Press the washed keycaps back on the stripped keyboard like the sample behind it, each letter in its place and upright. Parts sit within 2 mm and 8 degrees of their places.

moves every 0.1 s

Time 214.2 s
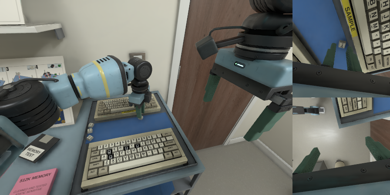C535 R544546298500600500478500598110e613508269 L495593349500600500534500594025e435542299

L500500502e501499500
hold
hold
hold
L500506500
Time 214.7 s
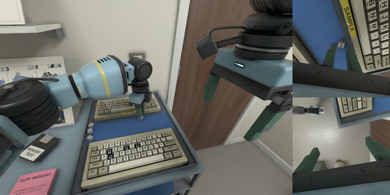C535 R544546298500600500478500598110e613508269 L495593349500600500534500594025e436542299

L500511500
L499512500
L499510500
L500506500
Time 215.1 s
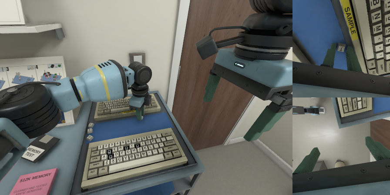C535 R544546298500600500478500598110e613508269 L495597349500600500534500594025e435544300

L500503500500500500485
hold
hold
L500500500
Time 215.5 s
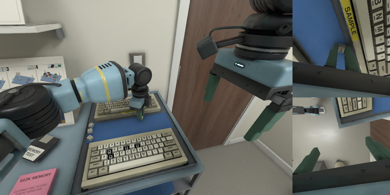C535 R544546298500600500478500598110e614508269 L495599349500600500534500594017e435545300

L500498500
L500488500
L500480499500498500500
L499484492500489500500
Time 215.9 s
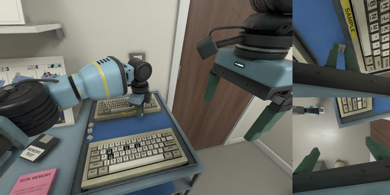C535 R544546298500600500478500598110e613508269 L495593349500600500531500595017e435542299

L497493485500478500500
L494498478500467500500e479494498
L492498473499459500500e476494497
L492498470499456500500e474494495
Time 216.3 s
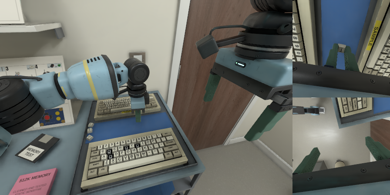C535 R544545298500600500478500598110e613508269 L492591338500600500479500598017e427540298

L492497469500455500500
L492495469500453500500
L492492469499453500500e480491494
L492491468499453500500e482490494
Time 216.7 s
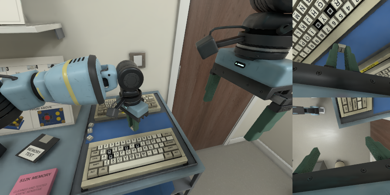C535 R544546298500600500478500598110e614508269 L489589325500600500421500562017e417537296

L492493468500452500500e482489493
L492496468500452500500e483490493
L493499470499453500500e486493494
L494503475499461500500e488495495
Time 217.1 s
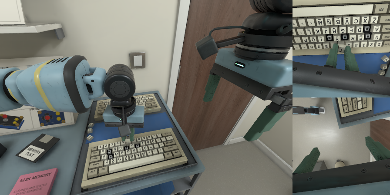C535 R544546298500600500478500598110e614509269 L485588311500600500400500497017e410533294

L496505483500474500500
L497505491500485500500
L499502496500493500500
hold
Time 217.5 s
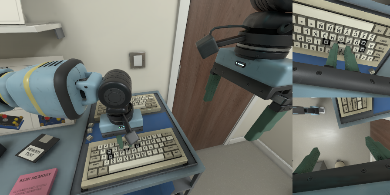C535 R544545298500600500478500598110e614508269 L484589307500600500403500477017e408532292

hold
hold
L500503500
L500506500
L500505500
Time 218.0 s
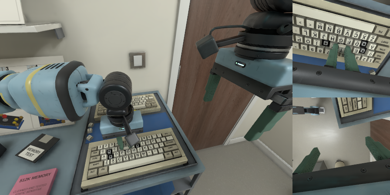C535 R544545298500600500478500598110e613508269 L484591307500600500403500477017e408533293

L500503500500500500510
L500502500500500500504
L500500500
L500498500
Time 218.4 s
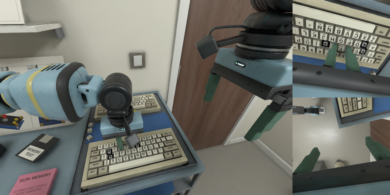C535 R544545298500600500478500598110e613508269 L484591307500600500403500477021e408533293

L500497501500500500479
L500497501
hold
hold
L500501499
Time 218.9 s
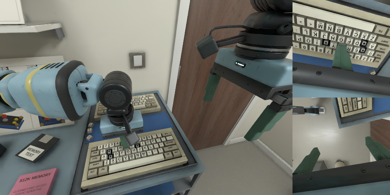C535 R544545298500600500478500598110e613508269 L484590308500600500403500477000e408533293

L500504499
L500508500
L500511500
L500514500
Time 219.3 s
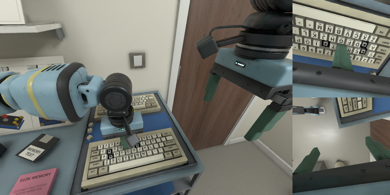C535 R544545298500600500478500598110e614508269 L484591308500600501403500477000e408533293

L500514500
hold
hold
hold
L500504500
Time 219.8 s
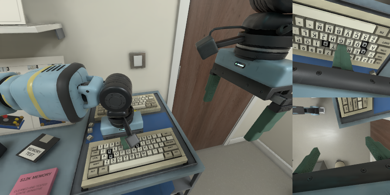C535 R544546298500600500478500598110e614509269 L484591308500600501403500477000e408534293

L497495501499501500522
L486491506499507500500
L472491511500514499500
L458496516500522499500e466502484
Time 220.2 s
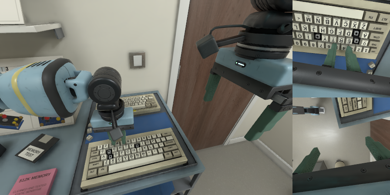C535 R544545298500600500478500598110e613508269 L476588311501600500400501492022e402534291

L447501520500527500500e462505480
L443507522500529500500e462510478
L445511521500529500500
L456510516500523501500
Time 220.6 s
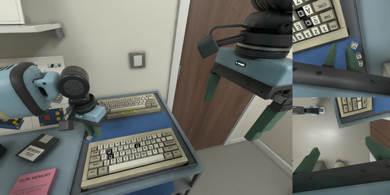C535 R544545298500600500478500598110e614508269 L452592320501600500406501533022e386538281

L472507510500515501500
L486504506500508501500
L495501503500503500500
L498500501500501500500
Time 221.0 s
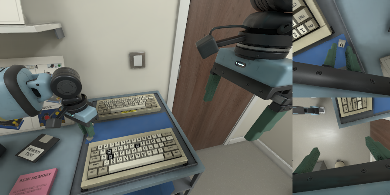C535 R544545298500600500478500598110e613508269 L446593322500600499410501543022e382540278

hold
hold
hold
L501506500
L501511500
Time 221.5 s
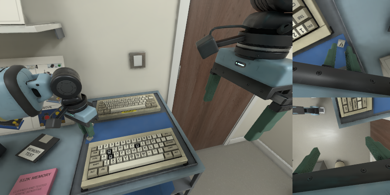C535 R544545298500600500478500598110e613508269 L446594322500600500410500543022e382540278

L500513500
L500510500
L500506500
L500502500501500500488
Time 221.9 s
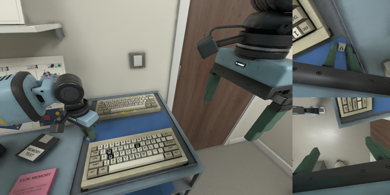C535 R544545298500600500478500598110e613508269 L446598322500600500410500543022e382542279

hold
hold
hold
L500499500
L500489500
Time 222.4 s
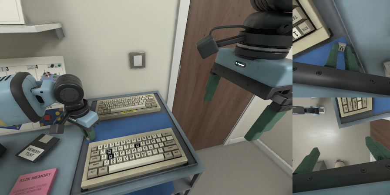C535 R544545298500600500478500598110e613508269 L446598322500600500410500543017e382542278

L502479499500499500500
L513483497500494500500e508487505
L526493494499489500500
L540492491499484500500
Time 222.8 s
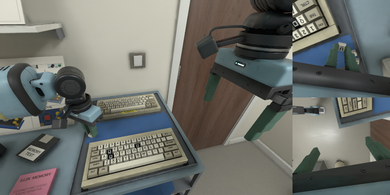C535 R544545298500600500478500598110e614508269 L452592321500600500406500535017e385538281

L549489488500480500500
L553489486500478500500
L554493486500478500500e539489520
L554497487500478500500e541489518
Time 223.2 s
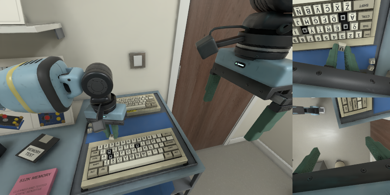C535 R544546298500600500478500598110e613508269 L474588315500600500400500505017e401534290

L552500488500478499500e543492516
L540503490500483499500
L526505493500489500500
L513504496500494500500
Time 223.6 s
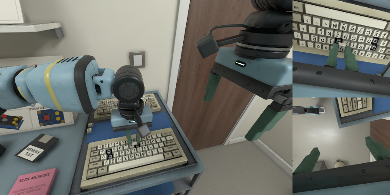C535 R544545298500600500478500598110e613508269 L492588310500600499402500479017e416531295

L505502499
hold
hold
hold
L500504500
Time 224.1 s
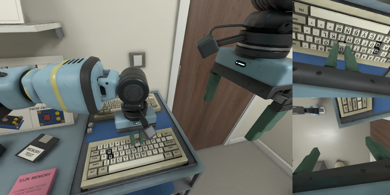C535 R544545298500600500478500598110e613508269 L493589310500600500403500477017e417532295

L500507500
L500506500
L500503500501500500510
L500501500501500500504
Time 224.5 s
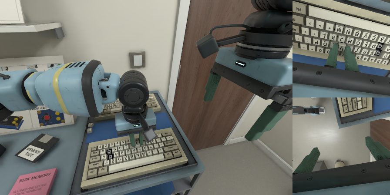C535 R544545298500600500478500598110e613508269 L493591310500600500403500477017e417533296

hold
hold
hold
L500498499
L500497497500500500479
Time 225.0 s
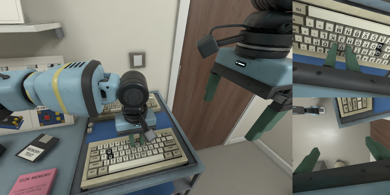C535 R544545298500600500478500598110e613508269 L493591310500600500403500477021e417533295

L501497498
hold
L500500500
hold
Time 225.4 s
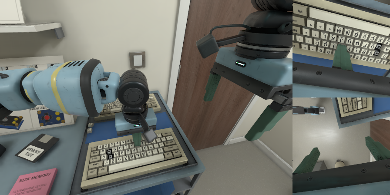C535 R544545298500600500478500598110e613508269 L493590309500600500403500477000e417532295

L500504500
L500508500
L500511499
L500514499
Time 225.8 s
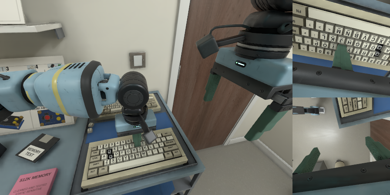C535 R544545298500600500478500598110e614508269 L493591310500600501403501477000e417533296

L500514499499500500500
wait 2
L500514499
L500512500
L500504500
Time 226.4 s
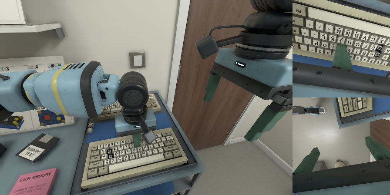C535 R544545298500600500478500598110e614508269 L493591310501600501403501477000e417533296

L498495501499500500525
L489491506499502500500
L477491512500504500500e480494493
L464497518500506500500
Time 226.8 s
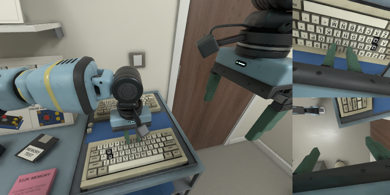C535 R544545298500600500478500598110e613508269 L488588312500600500402500480025e412532294

L456502523500508500500
L452506526500508500500
L452507526500508500500
L452507525500509500500e472507486
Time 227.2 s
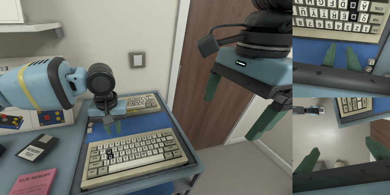C535 R544545298500600500478500598110e614508269 L468590323501600500400501492025e398536289

L452506525500509500500e475505486
L453505525500508501500e479504487
L454504524500508501500e483505489
L464502519500507500500e488504492
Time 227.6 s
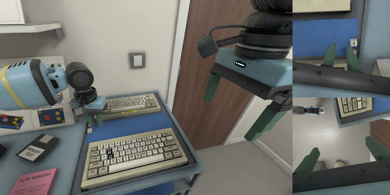C535 R544545298500600500478500598110e614508269 L450592333500600500400501503025e389538283

L476502513500504500500e493501495
L488501507e497502498
L496499503501501501500e499499499
L499500501
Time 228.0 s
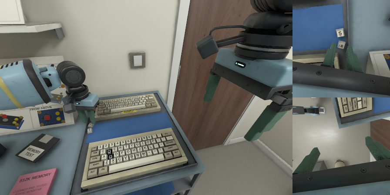C535 R544546298500600500478500598110e613508269 L441593338500600500400500509025e387539282

hold
hold
hold
L500506500
